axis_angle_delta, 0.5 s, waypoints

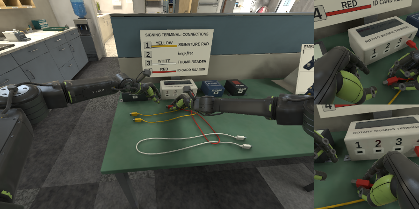R 634 -24 13, 10 68 -72, 99 -10 5, 4, tips 17 34 123, 16 61 125, 7 45 65, -10 42 58, -22 42 52. L 638 50 58, -3 -61 -79, -100 5 0, 16, tips 15 -25 125, 15 -69 126, 7 -44 74, -10 -40 66, -22 -39 60. Base. Head 5 39. Camera 108 8 452, 77 7 -63, 9 -100 0

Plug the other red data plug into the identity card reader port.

right position: -0.2 -0.4 1.6; rotation: -0.55 0.51 -0.66 0.5; gripper: 2.4; thumb: -0.5 -1.6 0.1; index: -0.1 0.7 0.0; middle: 0.0 -0.1 0.8; ring: 0.0 0.0 0.6; little: 0.1 -0.4 0.6
left position: 0.0 0.0 0.0; rotation: 0.16 -0.57 -0.80 0.5; gripper: 1.7; thumb: 0.0 0.1 0.0; index: 0.0 -0.1 0.0; middle: 0.0 0.0 0.0; ring: 0.0 0.0 0.0; little: 0.0 0.0 0.0
base: 0.0 0.0 0.0
head: -0.1 0.0
